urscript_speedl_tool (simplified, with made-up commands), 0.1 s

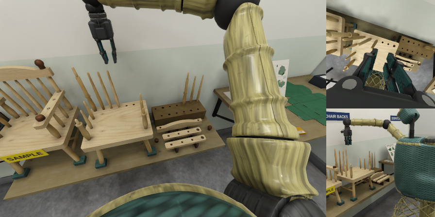R -252 227 598, 0 100 0, 97 0 25, 27. Base. Head -24 43. Camera 779, 0 68 73, 100 0 0

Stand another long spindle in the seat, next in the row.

speedl(in_tool([0.029, 0.229, -0.042, 0.00, 0.00, 0.00]), a=5)
rq_move(193)
set_base([0.000, 0.000, 0.00])
set_head([0.00, 0.00])
